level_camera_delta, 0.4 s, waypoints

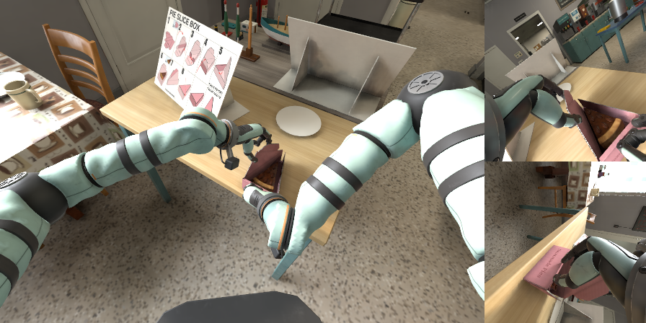R 60 501 282, 36 70 61, -87 2 49, 15, tips 10 20 104, 13 59 106, 5 37 63. L 55 424 359, 37 93 4, -68 29 -68, 26, tips 15 -13 105, 12 -66 105, 5 -37 62. Base. Head -6 45. Camera 556, 1 79 61, 100 -1 0

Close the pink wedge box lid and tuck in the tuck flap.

R501502501500500501499t509500501i500500500m500501500 L507503494495520518499t497500499i501501500m500500501 B500500500
